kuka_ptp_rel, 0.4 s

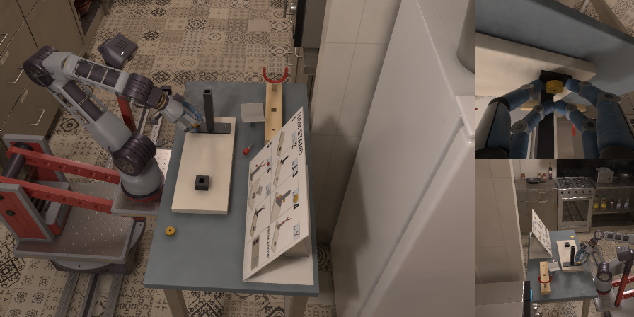R joints 21 -47 138 30 60 -141, 539 26 61, 61 24 -76, -37 93 0, 33, tips 18 -24 147, 18 25 147, -18 7 146, -18 -7 146. Torso joints 68. Base. Camera 784 -1029 1121, -6 64 -76, 100 7 -2

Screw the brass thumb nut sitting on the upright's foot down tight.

PTP_REL {A1 6.30, A2 3.45, A3 -0.63, A4 6.55, A5 5.94, A6 -14.76}
GRIP(32.5)
